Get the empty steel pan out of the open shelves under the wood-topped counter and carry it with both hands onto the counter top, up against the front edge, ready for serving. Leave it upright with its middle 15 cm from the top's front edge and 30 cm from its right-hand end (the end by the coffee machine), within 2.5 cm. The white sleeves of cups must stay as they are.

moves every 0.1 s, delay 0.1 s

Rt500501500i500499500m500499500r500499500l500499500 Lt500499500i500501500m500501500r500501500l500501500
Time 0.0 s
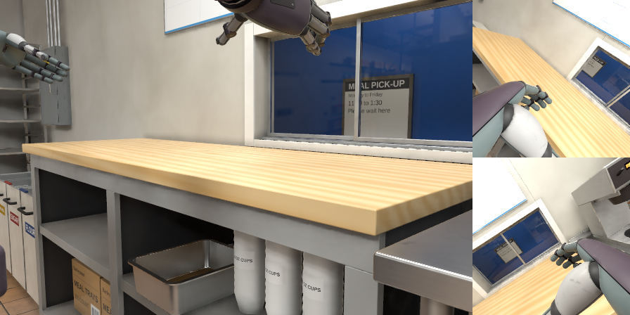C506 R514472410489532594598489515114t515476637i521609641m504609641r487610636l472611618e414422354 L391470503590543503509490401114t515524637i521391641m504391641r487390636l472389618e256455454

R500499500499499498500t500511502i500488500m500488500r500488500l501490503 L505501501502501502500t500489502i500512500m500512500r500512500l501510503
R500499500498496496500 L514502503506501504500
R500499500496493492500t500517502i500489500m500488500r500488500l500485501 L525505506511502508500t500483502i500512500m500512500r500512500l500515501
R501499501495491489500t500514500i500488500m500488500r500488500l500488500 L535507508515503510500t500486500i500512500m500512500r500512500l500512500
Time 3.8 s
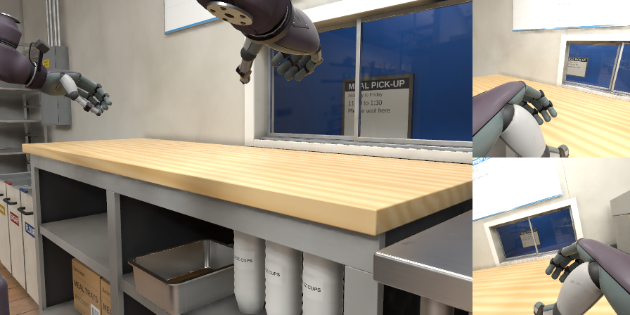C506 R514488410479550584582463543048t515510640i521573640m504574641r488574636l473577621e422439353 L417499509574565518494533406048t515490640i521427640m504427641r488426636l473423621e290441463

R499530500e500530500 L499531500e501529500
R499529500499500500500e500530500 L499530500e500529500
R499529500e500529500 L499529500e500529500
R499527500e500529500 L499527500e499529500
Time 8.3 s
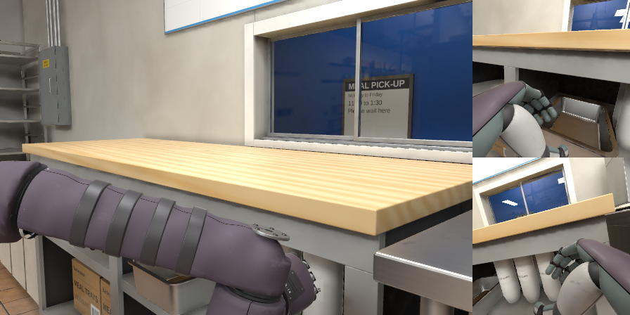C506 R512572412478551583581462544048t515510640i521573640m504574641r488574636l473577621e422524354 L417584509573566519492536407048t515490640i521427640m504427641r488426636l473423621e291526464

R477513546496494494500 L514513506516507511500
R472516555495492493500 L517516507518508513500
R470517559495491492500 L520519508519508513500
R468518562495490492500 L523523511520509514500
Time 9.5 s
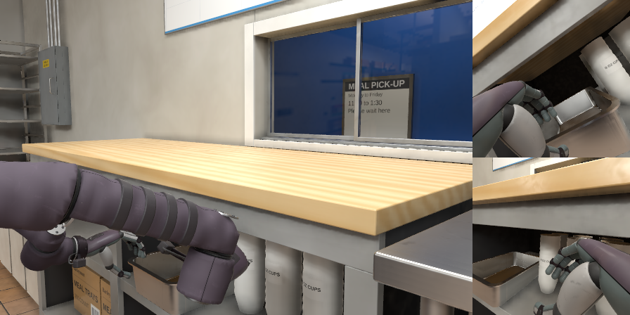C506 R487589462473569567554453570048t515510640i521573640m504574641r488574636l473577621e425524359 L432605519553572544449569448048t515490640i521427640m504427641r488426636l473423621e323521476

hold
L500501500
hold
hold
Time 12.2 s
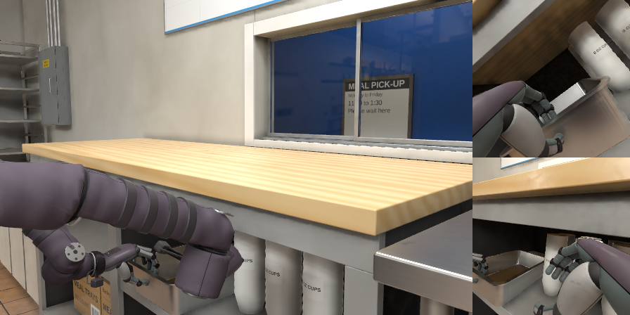C506 R485589465473571566551453572048t515510640i521573640m504574641r488574636l473577621e426524360 L440616526552572546446569452019t515472639i521438640m504438640r488438636l473434621e339524482

Lt500497500i500505500m500505500r500505500l500505500
Lt500496500m500505500r500505500l500505500
Lt500495500i500505500m500505500r500505500l500501500
Lt500499500i500505500m500505500r500505500
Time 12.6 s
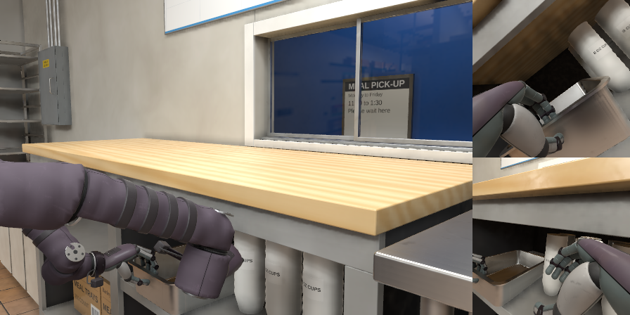C506 R485589465473571566551453572048t515510640i521573640m504574641r488574636l473577621e426524360 L440616526552572546446569452013t515471640i521442641m504443641r488443636l473439621e339524482

Lt500501500i500505500m500505500r500505500
Li500505500m500505500r500505500
Li500505500m500505500r500501500
Li500505500m500505500
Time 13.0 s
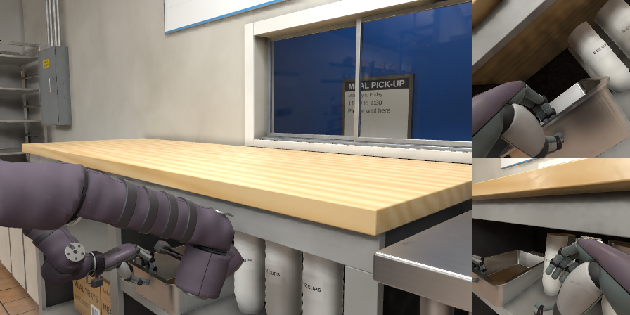C506 R485589465473571566551453572048t515510640i521573640m504574641r488574636l473577621e426524360 L440616526552572546446569452007t515471640i521449641m504449641r487448637l473438621e339524482

Li500505500m500505500r500499499
Lt501487496i499505497m500503498r500503499l500501500
Lt502474491i498511494m500505496r501504498l500502499
Lt504465485i498516490m500508494r501505498l500503499
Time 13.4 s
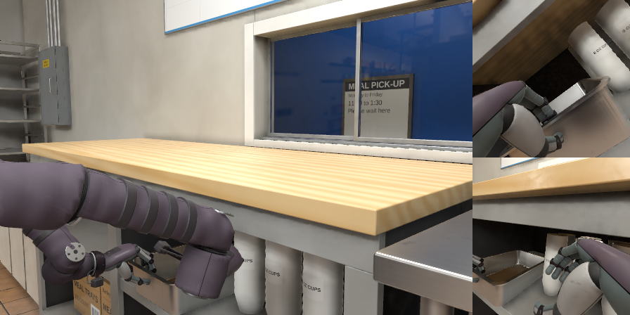C506 R485589465473571566551453572048t515510640i521573640m504574641r488574636l473577621e426524360 L440616526552572546446569452001t515468639i521452640m504452641r487448636l473439621e340524482

R498500501 L498499499t504469487r501505498
R495502506499498497500 L494498495499501501500i498517491m501510495
R491504514497495493500 L487497490497501503500t503470488
R485507525496492488500 L478496482494502507500m501510494
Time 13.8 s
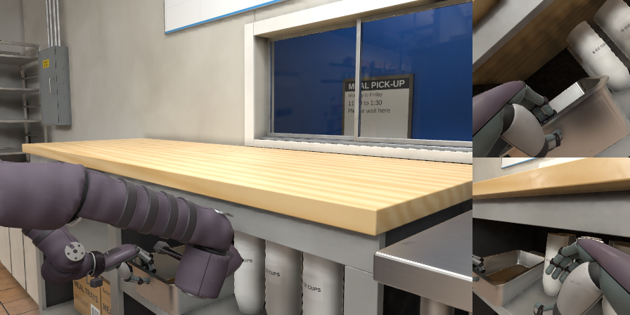C506 R484590466474572565549452573048t515510640i521573640m504574641r488574636l473577621e426524361 L439616525551574544444567452000t515466638i520452640m504452641r488449636l472439621e338523482

R480509533495490484500 L470496476491501510500i499518491r501505497
R476511538494488481500 L467496471490501511500
R475512540494487479500 L467496468490501511500
R475510538494487479500 L473496470491501509500
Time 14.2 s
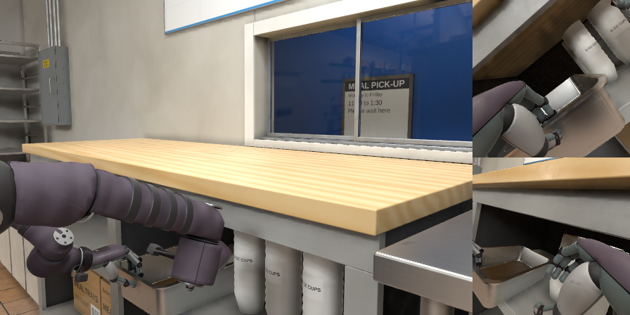C506 R478594477481580557531449581048t515510640i521573640m504574641r488574636l473577621e430525364 L429616517543583536437556447000t516465638i522452640m504453640r488450635l473441620e324521476

R477510535495488480500 L479497475493501507500t502478492i497514493m501507496r500502499
R481507528496490483500 L487497484t500492498i499505498m500502499r500500501
R485505521497493487500 L492498491t500501500i500499500m500499500r500498501l500499500
R491502513498496492500 L496498496499500501500t500503500i501497500m500496500r500496500l500496500
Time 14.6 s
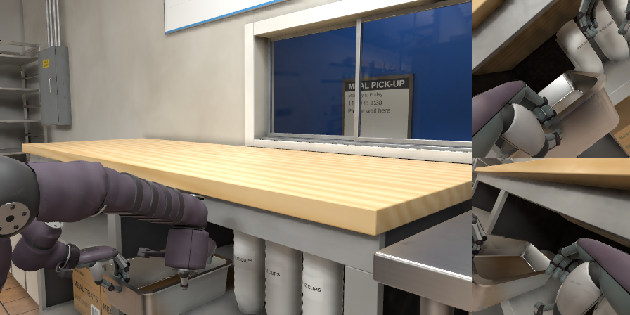C506 R473597486490585552511449586048t515510640i521573640m504574641r488574636l473577621e432526368 L424616510538587531433549444000t516466639i521451641m503452640r488451635l473441620e317521473

Lt500505500i501495500m500495500r500494500l500494500
Lt500518500i501482499m500483500r500483500l500486501
Lt500521501i501474499m500479500r500479501l500480501
Li499480499m500481500l500488501
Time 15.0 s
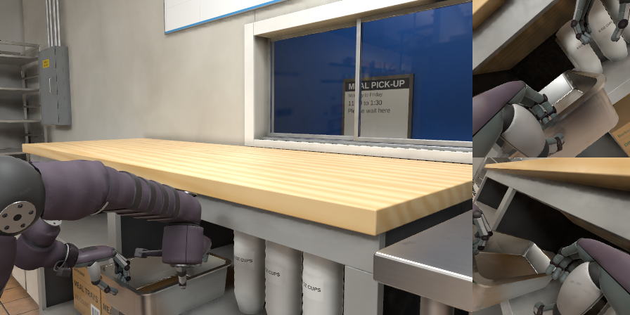C506 R472598488492586551508450586048t515510640i521573640m504574641r488574636l473577621e433526369 L423616510537588530433548444032t516481639i523434640m504436640r488434636l473427621e316521473

L499500500i498492500l500496500
Li498501501
R499500500 L498498499r499499500
R497501503500498498500 L493489495
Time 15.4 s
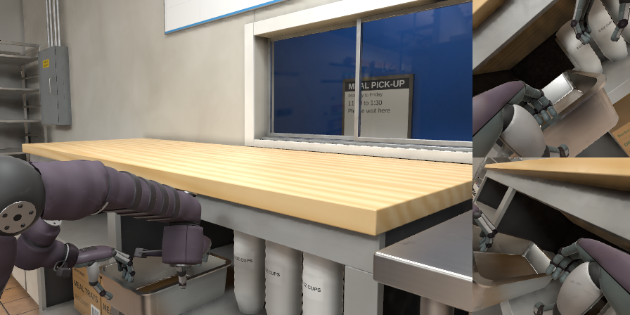C506 R472598488492586551508450586048t515510640i521573640m504574641r488574636l473577621e433526369 L423616510537588530433548444048t515489640i521426641m503426640r488426636l473423621e316521473

R495502506500497495500 L488478491
R492503511499495492500 L483468491502503501500
R490503515498494490500 L481464495505506502500
R487505518498492487500 L483468505508512503500
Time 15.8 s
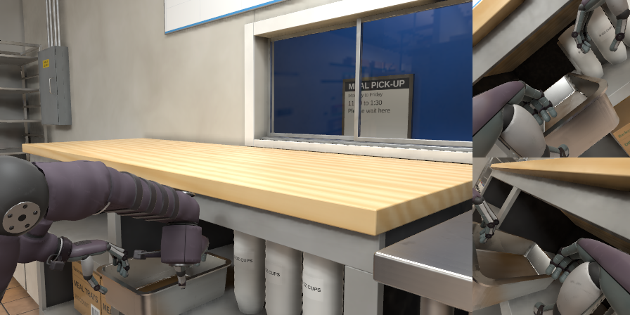C506 R470599491496587550501450587048t515510640i521573640m504574641r488574636l473577621e434526371 L419608508537587531431549446048t515489640i521426641m503426640r487426636l473423621e305522469

R486506520498491486500 L486474514511516504500
R486506520498491484500 L488479521513519505500
R487506519498490484500 L489482523515519506500
R487505517498490483500 L490484522515519506500
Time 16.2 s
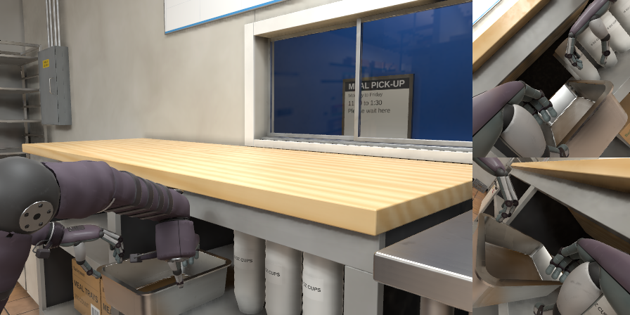C506 R466601497505588548485454587048t515510640i521573640m504574641r488574636l473577621e435527374 L415601513539585536421550466048t515489640i521426641m503426640r487426636l473423621e296524464

R488505515499490483500 L490486520516519507500
R489503512499491483500 L491488517516519507500
R490503510499491484500 L491491514516518508500
R492502508498491483500 L493493510516518509500
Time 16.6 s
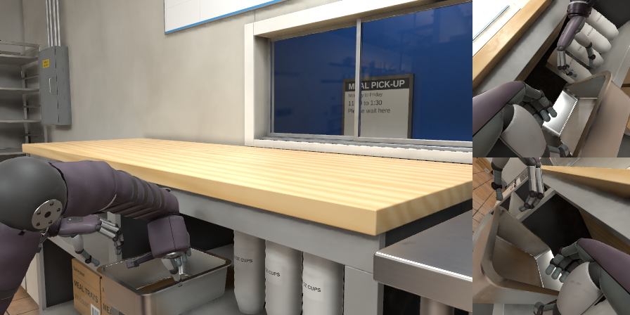C506 R464602501516587547468459585048t515510640i521573640m504574641r488574636l473577621e436527377 L413597519540581542412547492048t515489640i521426641m503426640r487426636l473423621e295524460

R492502507498491483500 L494496507516517510500
R493502505498491483500 L497498505516517510500
R493501504498491483500 L500499506516517511500
R494501503497491483500 L504499510514518511500
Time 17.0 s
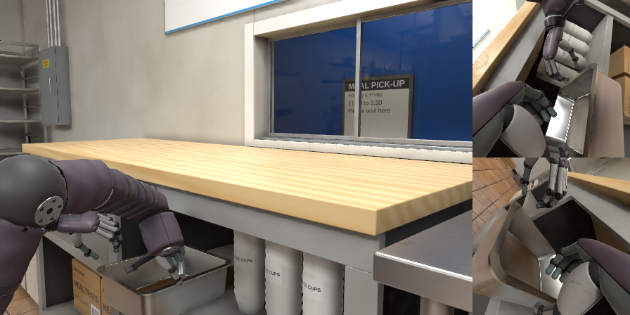C506 R462603503527584548453468582048t515510640i521573640m504574641r488574636l473577621e435527379 L411596522540578548408537516048t515489640i521426641m503426640r487426636l473423621e297523458

R495500502497492483500 L506498516513519511500
R496501501497492484500 L508498524512520510500
R496501501497492484500 L509500530511521510500
R497501501497491484500 L510504535511521509500
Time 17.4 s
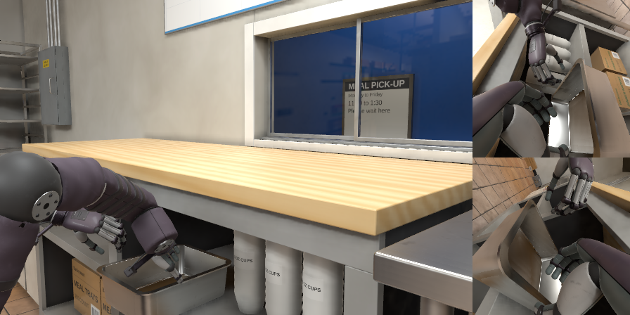C506 R461604504537580548441480578048t515510640i521573640m504574641r488574636l473577621e432526380 L414595528541576550411522540048t515489640i521426641m504426640r487426636l473423621e303522463

R497500501496491484500 L509510538511521509500
R498500500496492485500 L508515538511521508500
R498500499497493487500 L506519536511519507500
R498500499498495490500 L505519531510516506500
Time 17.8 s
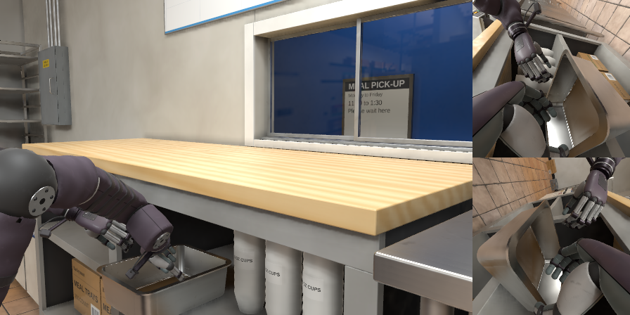C506 R461604504545575549432494573048t515510640i521573640m504574641r488574636l473577621e430525381 L417599540546574549421508561048t515489640i521426641m503426640r487426636l473423621e312522475

R499500499498496492500 L503517524509513504500
L502511515
L501506507503505501500
hold
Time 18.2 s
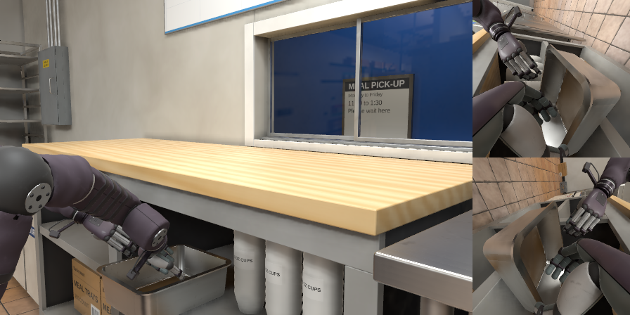C506 R461604504548572549429500570048t515510640i521573640m504574641r488574636l473577621e429524382 L418603546549572549428501570048t515489640i521426641m503426640r487426636l473423621e318523481

hold
hold
hold
R506509505 L506508506
R512518511t500501500m500499500r500497500l500497500 L513517512i500501500r500503500l500504500
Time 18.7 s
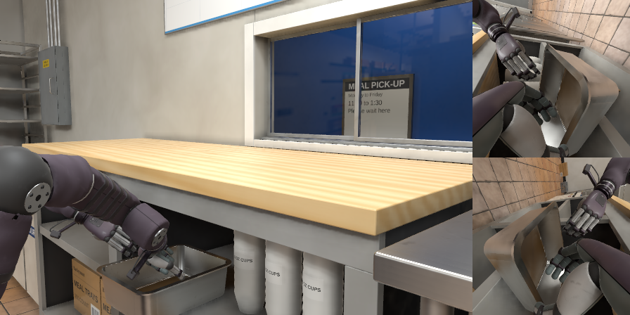C506 R461604505549572549429500570048t515510640i521573640m504574641r488574636l473577621e429524382 L418604547549572549429500571048t515489640i521426641m503426640r487426636l473423621e318523481

R518527517t500508499i500496499m500497499 L519526518t500492499i500505499m501502500
R520529520t500505500i500496500m500495500r500495500l500496500 L522529519t500496500i500505500m501504501r500505500
R519527520t500504500i500496500m500495500r500496500l500496500 L521528517i500505500m500505500r500504500l500504500
R516525519t500503501i500497501m500495501r500495500l500495500 L520526515501500500500t499497500i500504500m500505500r500505500l500505500
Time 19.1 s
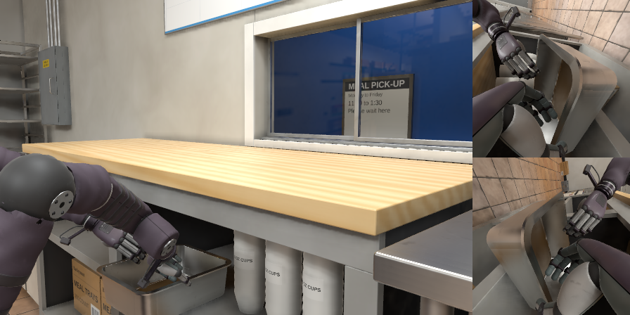C506 R467613510548573549429500570038t515516639i521570640m504569641r488569636l473573621e436529390 L424613553549573548429501570039t515485640i521431641m504430641r487431636l473427621e326527489

R514522517t500503500i500496500m500496500r500496500l500495500 L518523513i500504500m500505500r500504500l500505500
R512520515t500503500i500496500m500497500 L516520511t500496500m500504500
R508514510t500507499i500496499m500497499 L511513507t501495499i500503499m500501499
Rt499500500i500500501m500499500 Lt501486498i500508498m500504499
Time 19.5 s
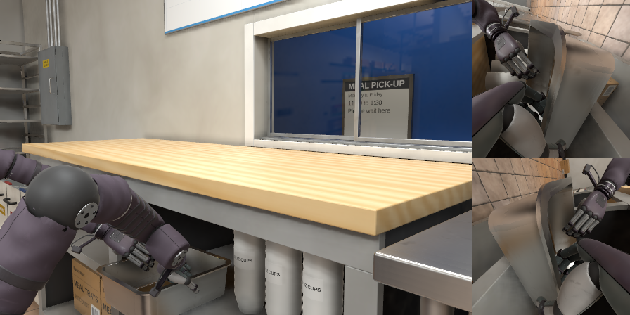C506 R471620516548573549429500570030t515520639i521565640m504565641r488565636l473568621e441533396 L430620557548572549429500570030t515481639i521436640m504435640r487435636l473432621e332530495

Rt500508499i500496499m500497499 L502501501t500497500i500503500m500502500
R501499500t500503500i500496500m500495500r500495500l500495500 Lt500492499i500505499m500504500r500507500l500507499
Ri500495500 Lt499500501i500502501m500504500r500505500l500506499
Rt500502501i500497501m500496501r500495500l500495500 Li500503501r500505500l500506500
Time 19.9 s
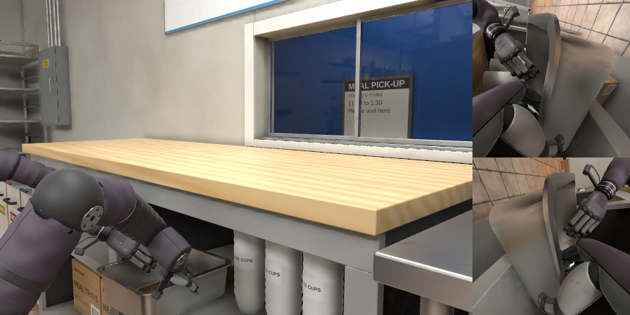C506 R471620516548572549429500570020t515525639i521561640m504560640r488562636l473564621e441533396 L430620557549572549429500570016t515472638i521442639m504439640r487440636l473437620e333530496

Ri500496500m500495500r500495500l500495500 Lt500500501i500502501m500504500r500505500l500504500
Rt500503500i500495500m500495500r500495500l500495500 Lt500498501i500504501m500504501r500505500l500504500
Rt500504500i500495500m500494500r500495500l500495500 Lt500497501i500505500m500504501r500505500l500505500
Rt500505500i500495500m500495500r500495500l500495500 Lt500496500i500505500m500504500r500505500l500505500
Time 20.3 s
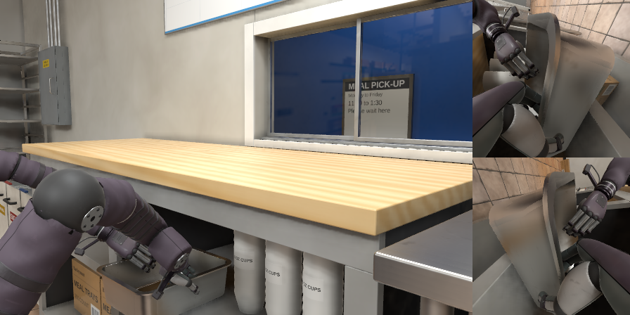C506 R471620516548572549429500570012t515528640i521556641m504554641r488556636l473558621e442534396 L430620557549572549429500570011t515471640i521446641m504444641r487445636l473442621e333530496

Ri500495500m500495500r500495500l500495500 Lt500495500i500506500m500505500r500505500l500505500
Rt500504500i500495500m500495500r500495500l500495500 Lt500495500i500505500m500505500r500505500l500505500
Rt500505500i500495500m500499500r500495500l500495500 Lt500495500i500506500m500505500r500506500l500505500
Ri500500499m500500499r500495500l500495500 Lt500500499i500501500m500505500l500504500
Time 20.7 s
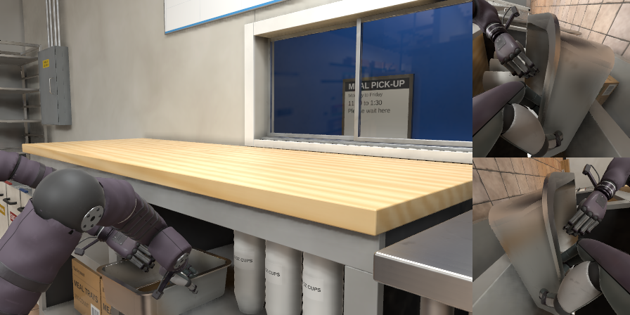C506 R471620516548572549429500570002t516533640i521551641m504550641r488550636l473552621e441533397 L430620557549572549429500570001t515467640i521451642m504450641r487451636l473448621e333530496

Rt499505500i500501499 Lt500496498i500503498m500501499r500505500l500505500
Rt500511496i499492497m500494498r500498499l500496500 Lt501483494i499510495m500503498r501503499
Rt502522490i498484494m500491496r501495498 Lt503470489i498516492m500505496r501504498
Rt504532484i498480491m501488494r501493497 Lt504465485i497519491m500508496r502506497
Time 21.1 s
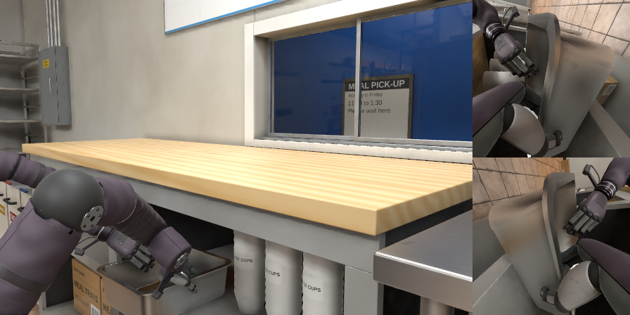C506 R471620516548572549429500570000t515536639i521550641m504549641r487548636l473547621e441533397 L430620557549572549429500570000t515465639i521452641m504452640r487454636l473453621e333530496

R500499499t504531485m501490495r501494497 Lt504467485i497519490r501506497
R499498498t504532485m501490495l500499500 L500497499l500501500
R497492494r501494497 L498491495t504468485i502520490m501508496
R494485488m500491496 L494485489i494519490m501507496
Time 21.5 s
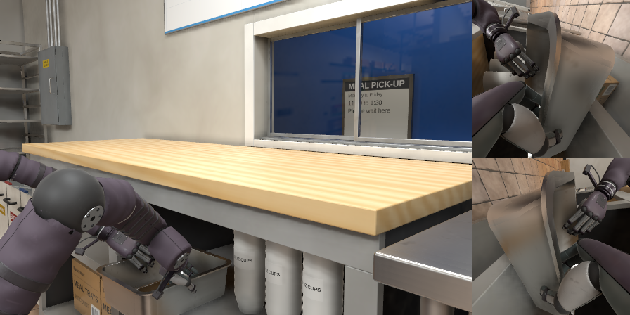C506 R471620516548572549429500570000t517536639i524548640m505548640r487547636l473546621e441533396 L430620557549572549429500571000t517464639i523452641m504453639r487454636l473454621e333530496

R491475479 L490475479500500500500t501467485
R487467469 L487466470
R484460457 L484461458
R482458447500501500500 L482459449500501500500
